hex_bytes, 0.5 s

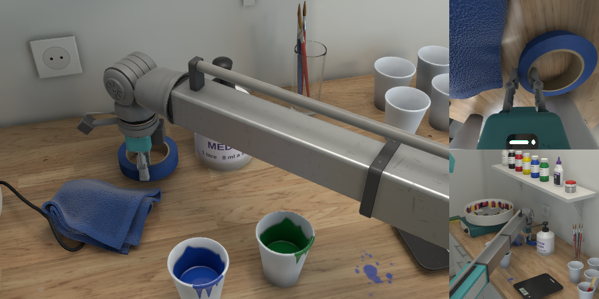R -153 644 707, 0 100 0, 2 0 100, 15. Camera 1584, -1 65 76, 100 1 0

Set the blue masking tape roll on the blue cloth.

80380256F800800800FEB
